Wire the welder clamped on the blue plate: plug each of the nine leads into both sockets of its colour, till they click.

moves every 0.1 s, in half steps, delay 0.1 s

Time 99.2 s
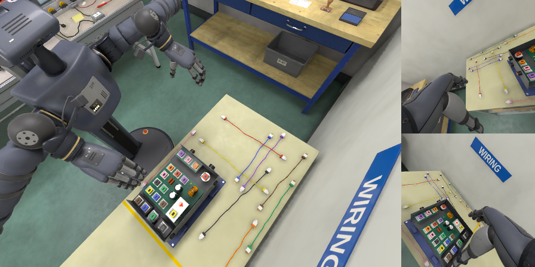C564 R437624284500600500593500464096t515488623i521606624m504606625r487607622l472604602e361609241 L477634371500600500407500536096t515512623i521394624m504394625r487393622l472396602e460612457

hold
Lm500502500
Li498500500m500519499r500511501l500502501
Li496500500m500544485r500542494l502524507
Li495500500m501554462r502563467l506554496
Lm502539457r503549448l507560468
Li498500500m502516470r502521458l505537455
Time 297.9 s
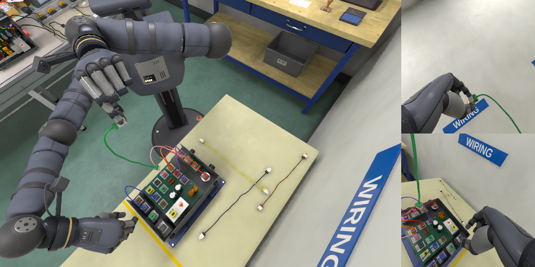C564 R439637251508596526596499471011t515529624i516566625m507543574r490541566l478539559e382619310 L460566290543556429471583548004t516467624i516441625m507455563r490457556l478458551e504586360

hold
hold
hold
hold
R500498503
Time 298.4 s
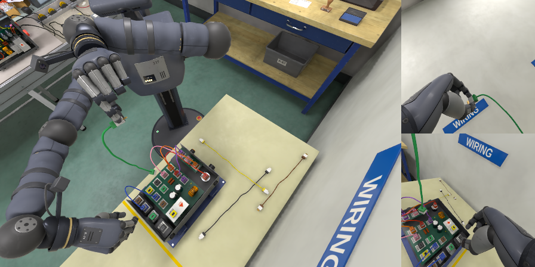C564 R439637251508596526596499471011t515529624i516566625m507543574r490541566l478539559e382619310 L459566290543556430471583548004t516468624i516442625m507455563r490457556l478458551e504586360

hold
hold
hold
hold
hold
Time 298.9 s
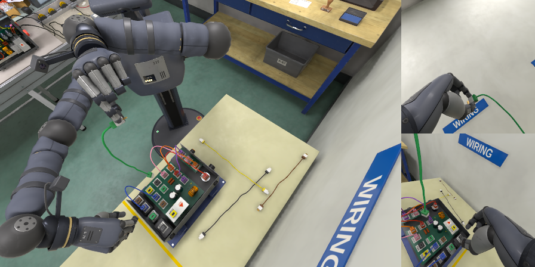C564 R439637251508596526596499471011t515529624i516566625m507543574r490541566l478539559e381619310 L459566290543556430471583548004t516468624i516442625m507455563r490457556l478458551e504586360

L501500502
hold
Lt500489497
L500500500
hold
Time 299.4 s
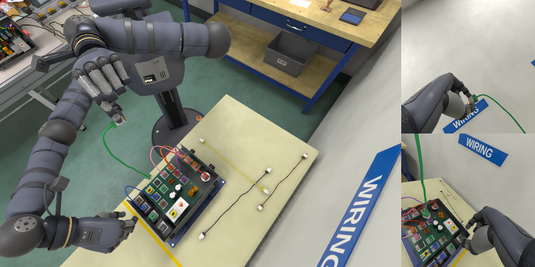C564 R439637251508596526596499471011t515529624i516566625m507543574r490541566l478539559e381619310 L460566290543556430471583548004t515468624i516441625m507455563r490457556l478458551e504586360

hold
hold
hold
hold
hold
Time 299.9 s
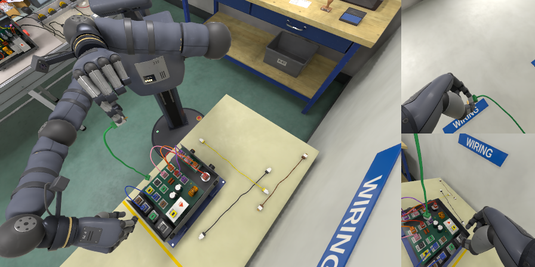C564 R439637251508596526596499471011t515529624i516566625m507543574r490541566l478539559e381619310 L460566290543556430471583548004t514468624i516441625m507455563r490457556l478458551e504586359

R500500503
R503500510
R505500521
R511500539500498497500
R514500554499496496500e444526501
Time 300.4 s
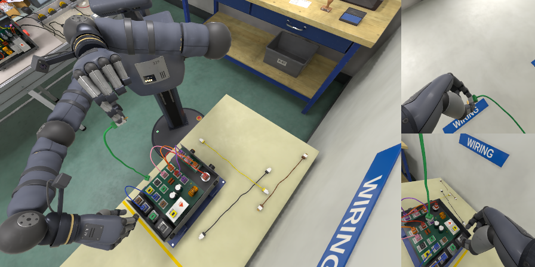C564 R440637254508596526596499471011t515529624i516566625m507543574r490541566l478539559e375623310 L460566290543556430471583548004t514468624i516441625m507455563r490457556l478458551e504586359

R517502564499496496500e444524504 Lt503490497i502510497e502494506
R517500569502496496500
R517500569502498496500
R518500566500498497500
R516500553500498497500
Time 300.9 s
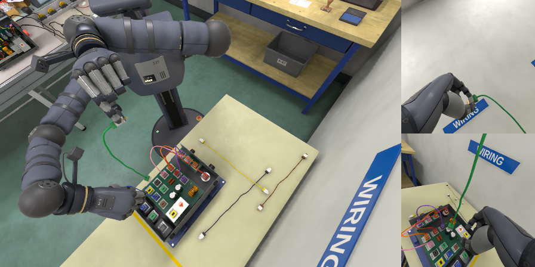C564 R444638272511596526596496474011t515529624i516566625m507543574r490541566l478539559e362629311 L460566290543556430471583548004t515468624i517442625m507455563r490457556l478458551e504585360

R511498539500498497500
R506498525
R504498512
hold
R501500502
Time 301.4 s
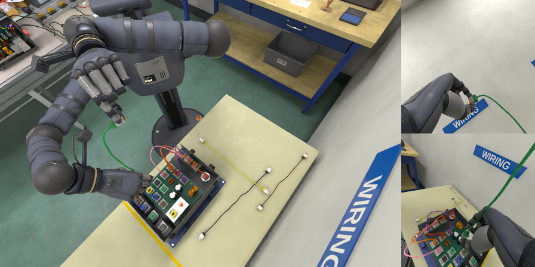C564 R447637280512596526597495475011t515529624i516566625m507543574r490541566l478539559e360630311 L460566290543556430471583548004t515468624i517442625m507455563r490457556l478458551e504585360

hold
hold
hold
R500500497t500504500i500496500
R502500496500498500500
R502500496i500496500
